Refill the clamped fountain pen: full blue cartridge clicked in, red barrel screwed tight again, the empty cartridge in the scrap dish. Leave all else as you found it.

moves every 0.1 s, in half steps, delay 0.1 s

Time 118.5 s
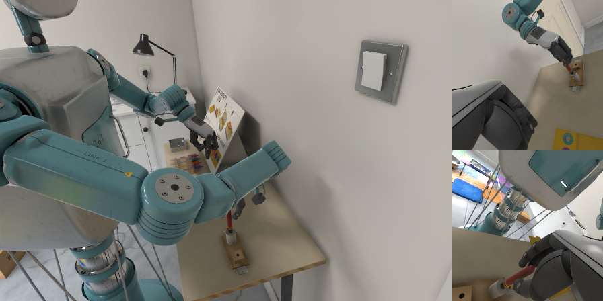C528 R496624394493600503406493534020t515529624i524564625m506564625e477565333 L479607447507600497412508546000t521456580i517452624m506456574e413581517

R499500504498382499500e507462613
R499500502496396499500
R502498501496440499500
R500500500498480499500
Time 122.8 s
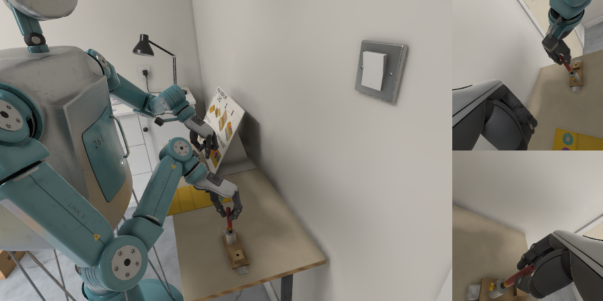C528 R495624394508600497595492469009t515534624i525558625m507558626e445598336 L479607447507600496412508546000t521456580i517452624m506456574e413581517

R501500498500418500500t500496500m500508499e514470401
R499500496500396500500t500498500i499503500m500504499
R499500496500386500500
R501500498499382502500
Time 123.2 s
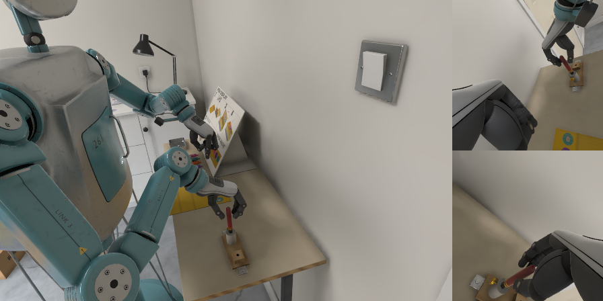C528 R495624394508600500599492513020t515530624i525564625m507565625e447592318 L479606447507600496412508546000t521456580i517452624m506456574e413581517

R501500498501384503500
R503498497501394503500
R505496498502406501500
R507498498502412501500
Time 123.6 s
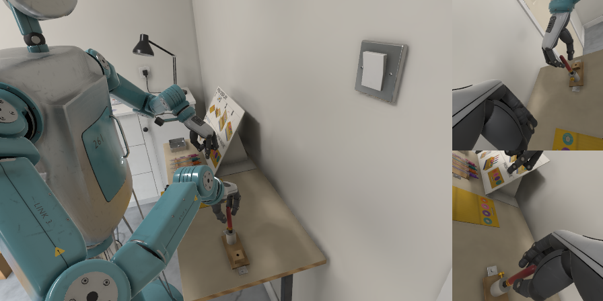C528 R495624393505600505555494583020t515530624i524564625m507565625e456576302 L479607447507600496412508546000t521456580i517452624m506456574e413581517

R507498498501414503500
R504498501501414503500
R501498503502404501500
R503498503500392500500
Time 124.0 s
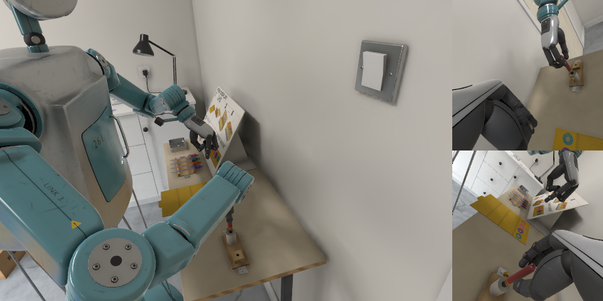C528 R496624393499600506485494599020t515530624i524564625m507565625e465568307 L479607447507600497412508546000t521456580i517452624m506456574e413581517

R503498503500384500500
R501498503499382502500
R501498503498382499500
R501500504498382499500e524466629
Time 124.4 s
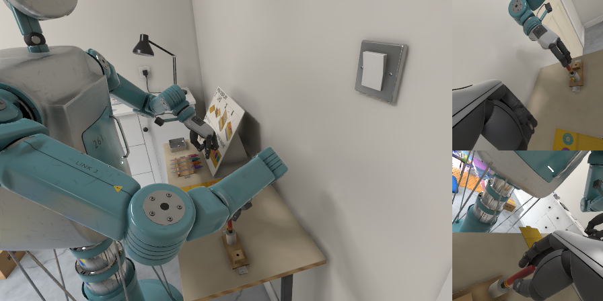C528 R496624393494600505417493555020t515530624i524564625m507565625e476566329 L479607447507600497412507546000t521456580i517452624m506456574e413581517

R501500504498382499500
R501500503496382499500e503462605
R500500500496412499500
R500498500498460499500
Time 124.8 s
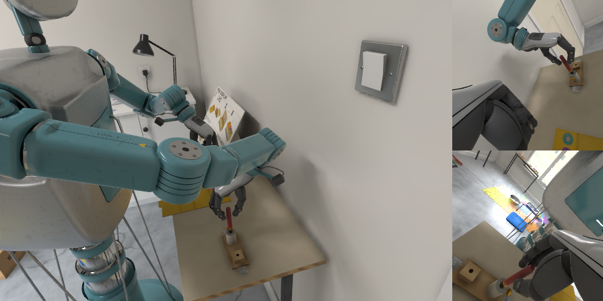C528 R496624394493600499405493471020t515530624i524564625m507565625e479559354 L479607447507600497412508546000t521456580i517452624m506456574e414581517

R500500500
hold
R500500500499500497500
R500500500t500504500i500496500m500496500
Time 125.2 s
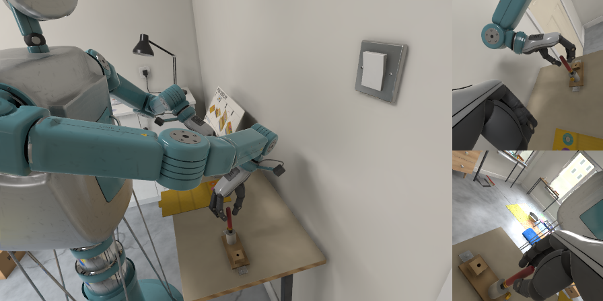C528 R496624394493600497411492455020t515530624i524564625m507565625e479558358 L479606447507600496412508546000t521456580i517452624m506456574e414581517

R500500500498502499500
R502500501500504500500t500504500i500496500m500496500
R500500500500504500500t500504500i500495500m500496500
R500500500500506500500m500496500
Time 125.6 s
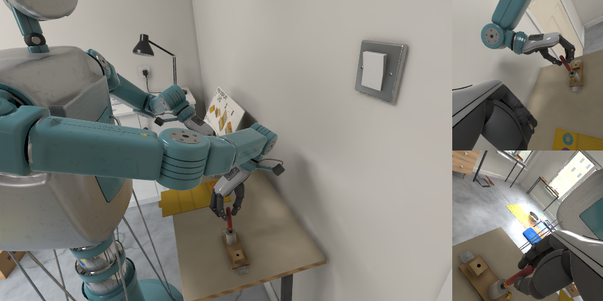C528 R496624394494600496411493456012t515533624i524560625m507561625e479558358 L479607447507600496412508546000t521456580i517452624m506456574e414581517

R500502500500512500500t500503500i500495500m500496500
R501502498500534500500t500498500i500499500m500496500
R501500498501566498500t500501500i500499500m499500500
R501502498501592498500t500505499i499498499m500499499e505512419
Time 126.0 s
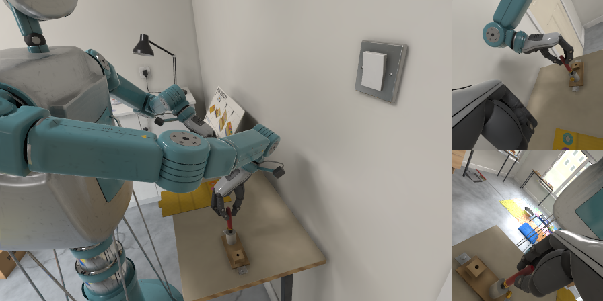C528 R496624394494600497406493468008t515535624i524557626m507558625e479558356 L479607447507600496412508546000t521456580i517452624m506456574e414581517

R501502496502608501500t501510497i499495498m500497498
R499500497502616501500t501510497i499494498m500495498
R499500497503618499500e473520365
R499500497503618499500t501509497m499495498
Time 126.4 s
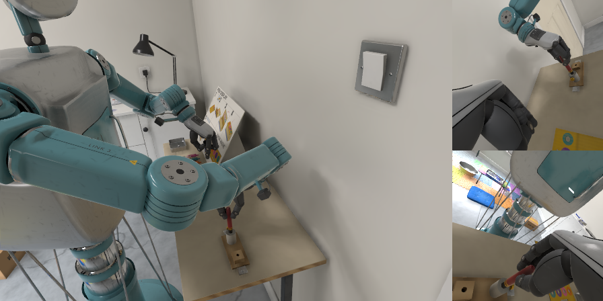C528 R496624394494600502410494542006t515537624i524556625m507558625e478563334 L479607447507600496412508546000t521456580i517452624m506456574e413581517

R497500497503618499500
R499502497502610501500i498494498
R498502499503598499500
R496502501503590499500e460510445
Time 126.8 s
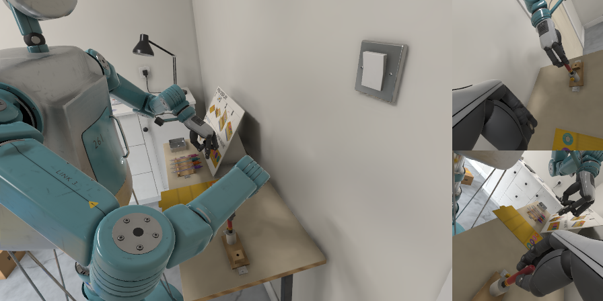C528 R496624393499600505464495593004t515537624i524556625m506557625e469565309 L479607447507600496412508546000t521456580i517452624m506456574e413581517

R496500501503586499500e446546466
R497500501502586501500e436572488
R497502501500592500500
R497502501501604498500
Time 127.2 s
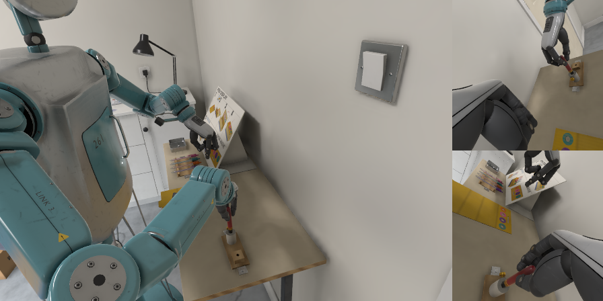C528 R495624393503600506537493593005t515537624i524556625m506557625e458573302 L479607447507600496412508546000t521456580i517452624m506456574e413581517

R499502502501614498500
R501500503501618498500
R501500503501620498500
R501500503501620498500
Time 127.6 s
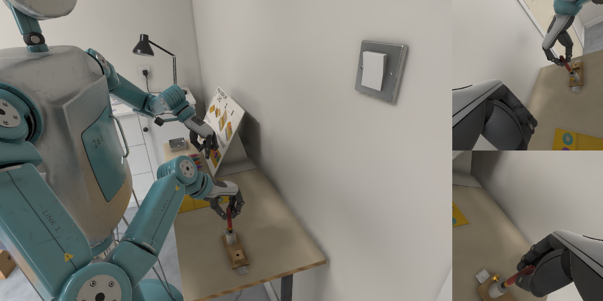C528 R495624394507600503592492537005t515537624i524556625m506557625e448590314 L479607447507600496412507546000t521456580i517452624m506456574e413581517

R499500502498606499500e486538624
R498500499497562501500
R498500499
R498500499498502499500
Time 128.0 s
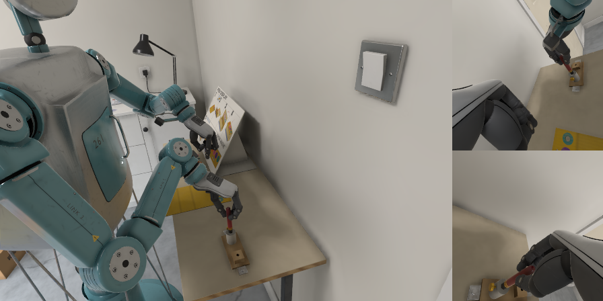C528 R495624394508600498594492468005t515536624i524555625m506556625e444599336 L479607447507600496412508546000t521456580i517452624m506456574e413581517

hold
hold
Rt501506498i499497499m500498499
Rt500501500i500499500m500499500
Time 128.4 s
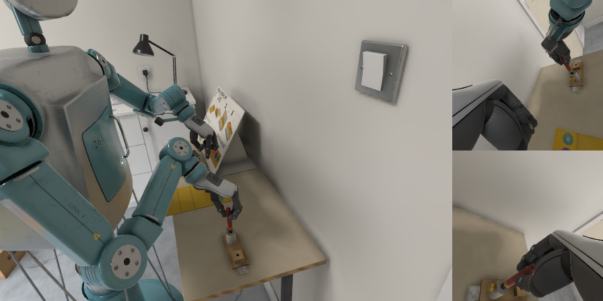C528 R495624394508600497594491467005t515536624i524555625m506556625e444599337 L479607447507600496412508546000t521456580i517452624m506456574e413581517

Rt500499500i500501500m500501500
R500500500499496502500t500498500i500501500m500502500
R500500500499492502500t500498500i500502500m500502500
R499500497500482500500t500497500i500502500m500503500
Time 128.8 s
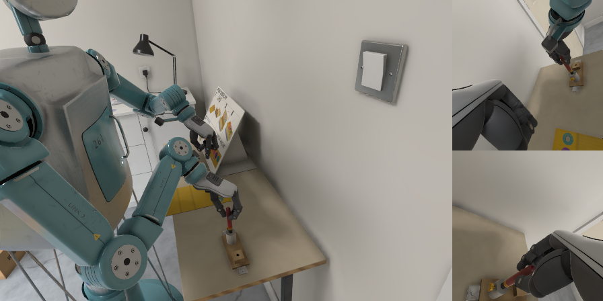C528 R495624394508600497594492468008t515535624i524557626m506558625e444599337 L479607447507600496412508546000t521456580i517452624m506456574e413581517

R499502497500450500500t500495500i500507499m500505500
R501502498500416500500t500496500e514470401
R501500498500396500500
R499500497499386502500i500502500m501502500
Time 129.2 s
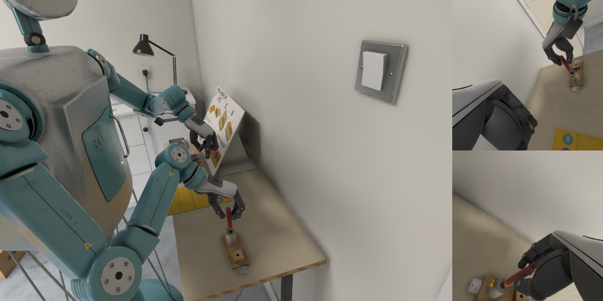C528 R496624394509600499600491503017t515530624i524562625m506562625e446596325 L479607447507600496412508546000t521456580i517452624m506456574e413581517

R499500497499382502500
R501498498501382503500
R503498499501394503500
R505498498501408503500
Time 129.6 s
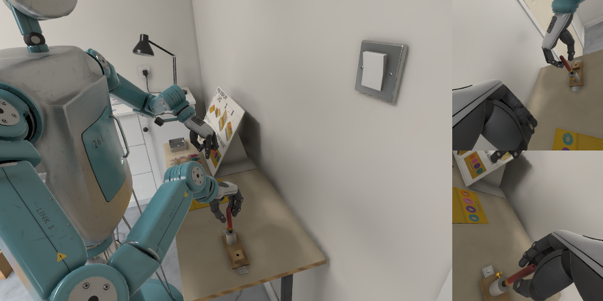C528 R495624393506600503571493571020t515530624i524564625m507564625e453580304 L479607447507600496412508546000t521456580i517452624m506456574e413581517

R504498499501412503500
R506498500501412503500
R504496501501410503500
R501498503501400503500
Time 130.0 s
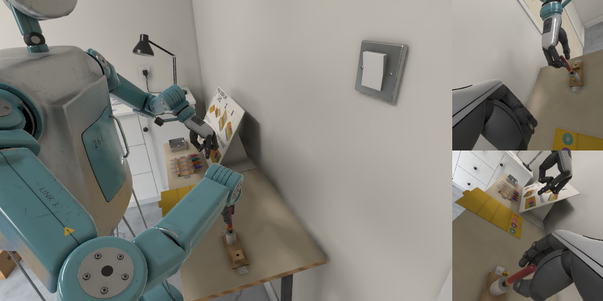C528 R496624393501600506500494600020t515530624i524564625m507564625e463569304 L479607447507600497412508546000t521456580i517452624m506456574e413581517

R503498503502390501500
R503498503500384500500
R501498504497382501500
R501500504497382501500
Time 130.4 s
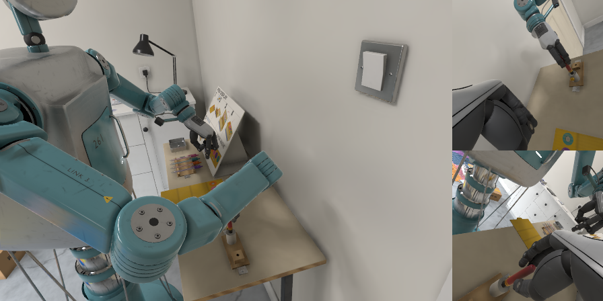C528 R496624393496600505429493570020t515530624i524564625m507564625e473567323 L479607447507600497412508546000t521456580i517452624m506456574e413581517

R501500504498384499500
R501498503498416499500e511474589
R500498500498464499500
R501500498498492499500
